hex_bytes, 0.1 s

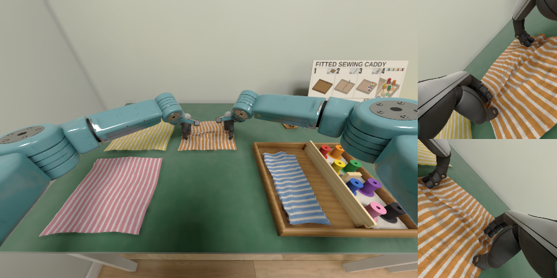R 90 404 495, 0 100 1, -10 -1 100, 54, tips 15 10 124, 21 79 125, 4 79 125. L -98 404 480, 0 100 1, -9 1 -100, 21, tips 15 -28 124, 21 -63 125, 4 -66 125. Base. Head 0 42. Camera 1199, 0 67 74, 100 0 0

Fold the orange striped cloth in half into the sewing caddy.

8007FF7F38008008007D48008008008008008008008008007FF7F4803800800800C5B80080080080D7FF7FE800800800800800800800800
